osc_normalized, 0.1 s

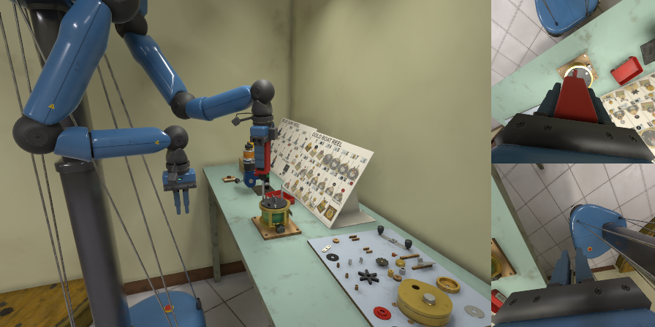R 187 -189 131, 0 0 -100, -100 4 0, 14. L 458 -166 249, 0 0 -100, 65 76 0, 46. Base. Camera 166 -1036 527, 25 92 -30, 96 -27 -3

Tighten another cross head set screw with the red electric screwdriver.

[0.000, 0.000, 0.000, 0.000, 0.000, 0.000, 0.70, 0.000, 0.000, 0.000, 0.000, 0.000, 0.000, 0.23, 0.000, 0.000, 0.000]
